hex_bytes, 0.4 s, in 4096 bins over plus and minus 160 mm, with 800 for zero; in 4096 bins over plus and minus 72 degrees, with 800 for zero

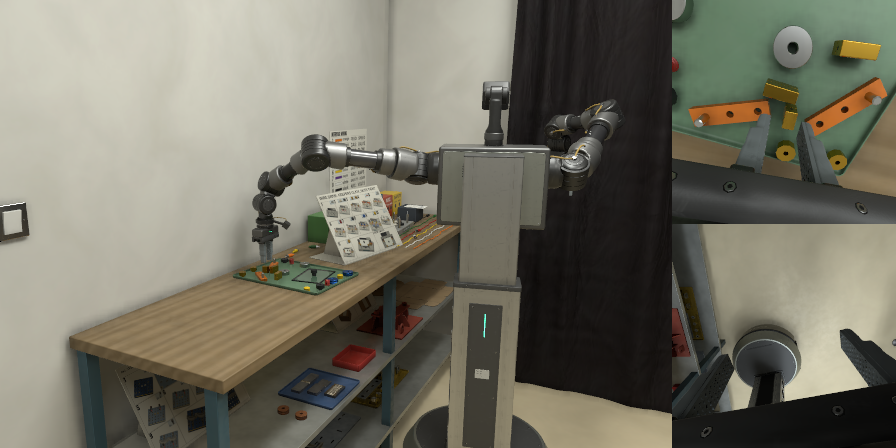R 938 355 2350, 0 100 0, 97 0 -26, 110. L -263 553 2017, 1 100 0, -46 1 -89, 29. Base. Camera 612, 0 20 98, 100 0 0

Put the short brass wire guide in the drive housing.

8008008008008008000007FB8318307F88027F3BC9800800800
